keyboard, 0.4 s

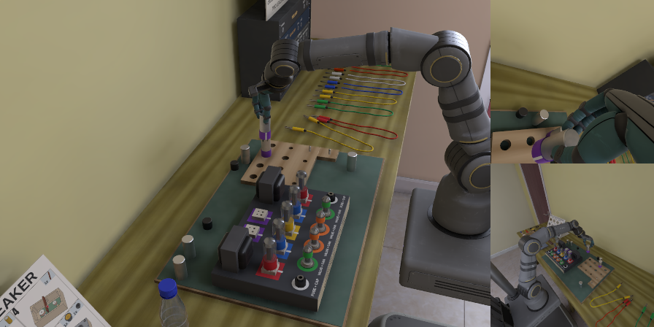R 14 571 1063, 0 100 0, -38 0 92, 20, tips 13 22 104, 18 53 105, 3 56 105. Base. Camera 781, -3 55 83, 100 5 0

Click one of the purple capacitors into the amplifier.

> a11 f1 s75 q17 x15
